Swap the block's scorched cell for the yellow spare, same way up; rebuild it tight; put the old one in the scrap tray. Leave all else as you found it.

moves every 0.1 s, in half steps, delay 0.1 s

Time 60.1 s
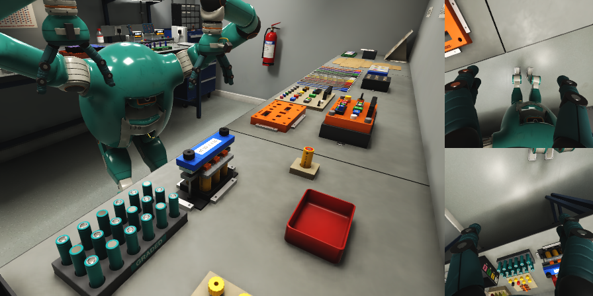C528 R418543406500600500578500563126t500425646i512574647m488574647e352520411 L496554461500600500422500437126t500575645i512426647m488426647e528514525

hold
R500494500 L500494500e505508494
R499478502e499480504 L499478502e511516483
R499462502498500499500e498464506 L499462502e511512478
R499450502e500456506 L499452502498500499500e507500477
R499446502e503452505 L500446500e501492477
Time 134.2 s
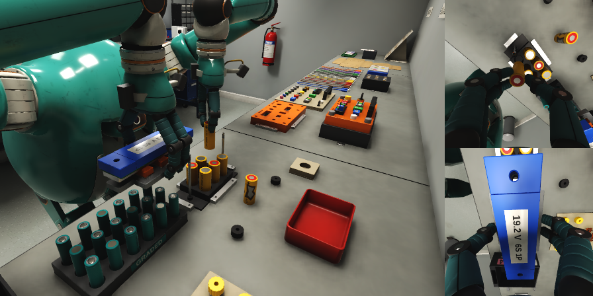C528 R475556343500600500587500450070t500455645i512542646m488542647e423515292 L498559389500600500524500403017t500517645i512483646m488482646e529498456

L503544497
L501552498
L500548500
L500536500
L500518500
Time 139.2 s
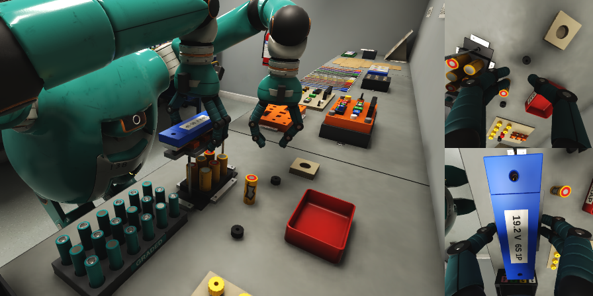C528 R492558371500600500587500450070t500455645i512542646m488542647e450513308 L534567383499600500600501490030t500524646i512477647m488477647e531501457

R523506541e530494533 L521586500500452500500
R513512522e515500516 L514568499499464502500
R505516510 L508544499498478499500
R500510503 L504520501498490499500
hold
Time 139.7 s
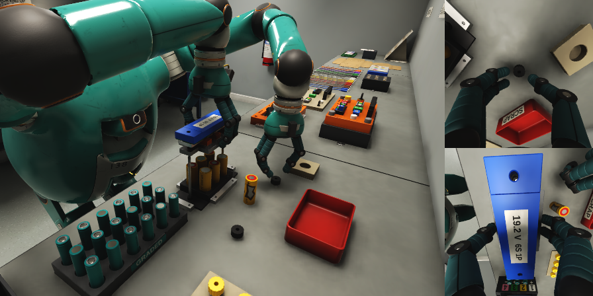C528 R496561379500600500587500450070t500455645i512542646m488542647e457513315 L539584383500600500597500523030t500524646i512477647m488477647e534508455

L500498500500500500500
hold
hold
hold
R500500500
R500504500
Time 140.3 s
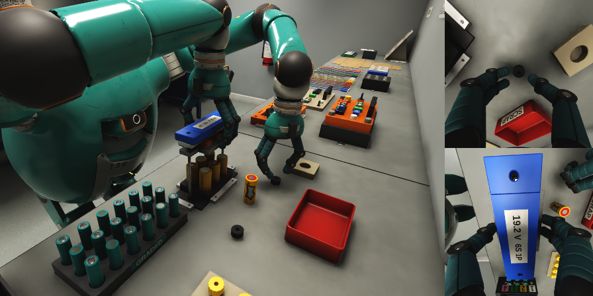C528 R496561379500600500587500450070t500455645i512542646m488542647e457513315 L539584383500600500597500524030t500524646i512477647m488477647e534508455

R500506500
R500508500
R499510502
R499510502
R500510500
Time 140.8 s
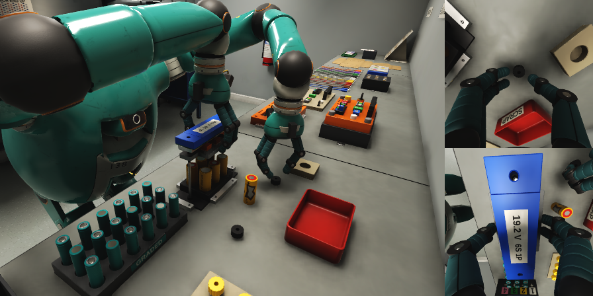C528 R496564379500600500587500450070t500455645i512542646m488542647e458514315 L539584383500600500597500524030t500524646i512477647m488477647e534508455

R500510500
R500510500
R500508500
R500508500
R500508500
